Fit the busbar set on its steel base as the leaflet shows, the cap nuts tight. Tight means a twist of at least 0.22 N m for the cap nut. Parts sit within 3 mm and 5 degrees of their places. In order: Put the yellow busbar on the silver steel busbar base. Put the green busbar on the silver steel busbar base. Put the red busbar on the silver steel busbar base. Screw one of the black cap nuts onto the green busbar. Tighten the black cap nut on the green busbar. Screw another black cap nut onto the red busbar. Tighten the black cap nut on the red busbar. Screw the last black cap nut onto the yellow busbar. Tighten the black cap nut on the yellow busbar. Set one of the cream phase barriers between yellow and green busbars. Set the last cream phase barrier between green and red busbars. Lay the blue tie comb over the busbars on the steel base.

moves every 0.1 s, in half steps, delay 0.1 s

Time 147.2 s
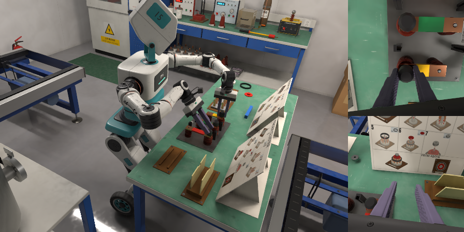C534 R560693516561572466450500413043e486646472 L590715585500600500414500551033e569653657

L500502500502606500500
L500502500502604500500
L500502500502604500500
L500502500502604500500e501496496
L500502500502604500500
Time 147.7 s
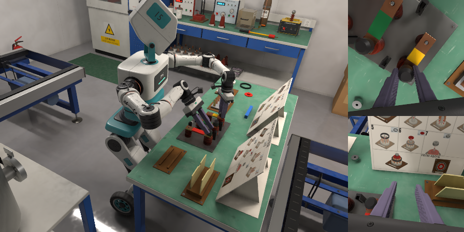C534 R560693516561572466450500413043e486646472 L590715585500600500495500600033e569654657

L500502500502606500500
L500502500502606500500
L500502500502604500500
L500502500502596500500
L500502500500560500500
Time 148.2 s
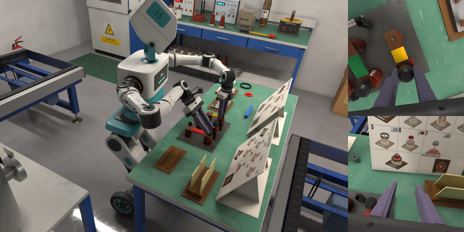C534 R560693516561572466450500413043e486646472 L590715585500600499580500560033e569654657

L498500500500522500500
hold
hold
L500502500502500500510
L500502500502500500508
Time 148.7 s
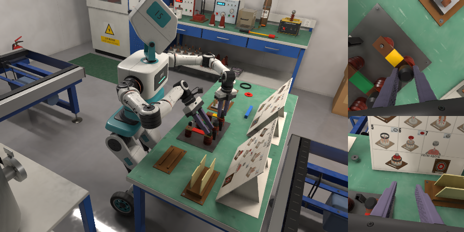C534 R560693516561572466450500413043e486646472 L590715585500600499590500544033e569654657

hold
hold
hold
L500498500
L500498500500492500500
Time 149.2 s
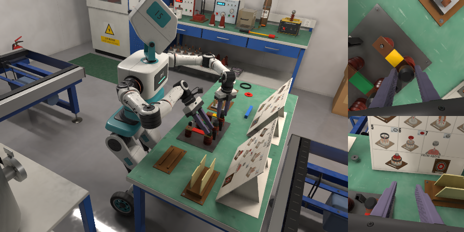C534 R560693516561572466450500413043e486646472 L590715585500600500590500544041e569654657

L500498500500454500500
L500500500500414500500
L500500498500396498500
L500500498500394498500
L500498500500394500500
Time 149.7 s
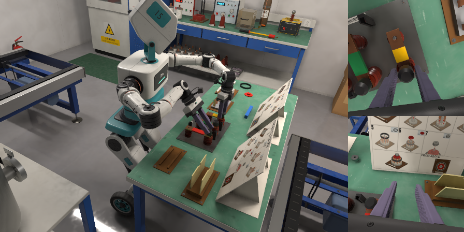C534 R560693516561572466450500413043e486645472 L590715585500600500555500584041e569654657

L500500500498394500500
L500500500500392500500
L500500500500392500500
L500500500500394500500
L500500500500394500500
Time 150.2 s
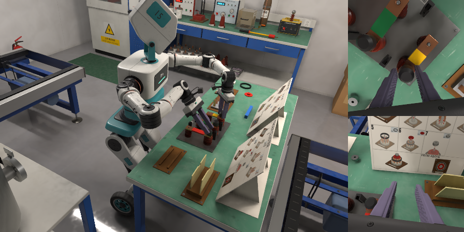C534 R560693516561572466450500413043e486646472 L590715585500600500449500586041e569654657

L500500500500394500500
L498500500500394500500
L498500500500392498500
L500500500500392498500e500494500
L500500500500394500500
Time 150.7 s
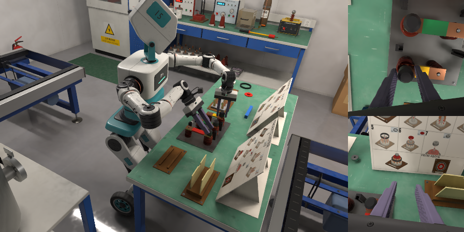C534 R560693516561572466450500413043e486645472 L590715585500600501400500503041e569654656

L500500500498394500500
L500500500500392500500
L500500500500392500500
L500500500500394498500
L500500500500394498500
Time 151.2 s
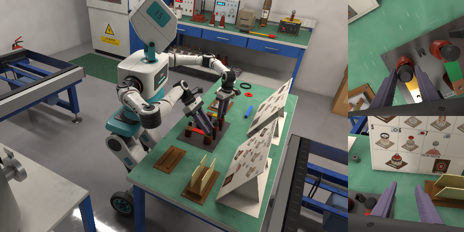C534 R560693516561572466450500413043e486645472 L590715585500600500444500417041e569654657

L500500500500394500500
L500500500500394500500
L500500500500392500500e500494498
L500500500500392500500
L502500500500394500500
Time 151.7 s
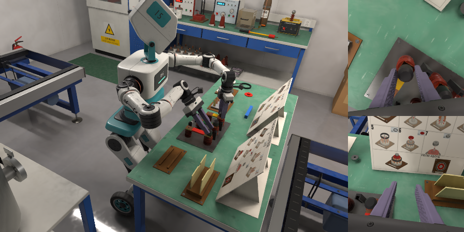C534 R560693516561572466450500413043e486645472 L590715585500600500540500408041e569653657

L502500500500402500500
L500500500500438500500
L500500500500478500500
L500500500500496500500
L500500500500500500460
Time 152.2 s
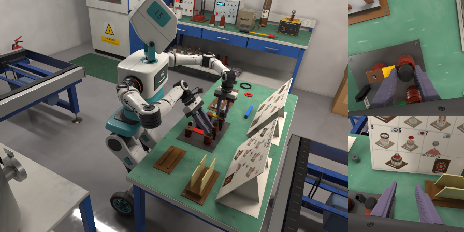C534 R560693516561572466450500413043e486645472 L590715585500600500584500445041e569653657

hold
hold
hold
hold
hold
L500500500500508500500
